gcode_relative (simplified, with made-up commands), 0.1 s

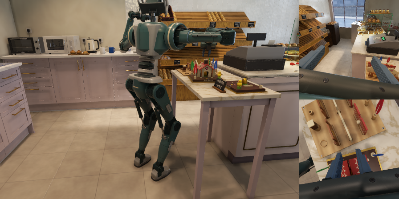R 407 -231 1044, 36 33 -87, 67 -75 0, 32. L 363 352 1354, 91 -39 -12, -41 -88 -24, 110. Base. Camera -1009 -1085 1226, 64 69 -34, 73 -68 -1

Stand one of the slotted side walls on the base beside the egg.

T1 G91 G1 X11.3 Y20.6 Z-3.1 A-0.4 B0.1 C1.2 S31.8
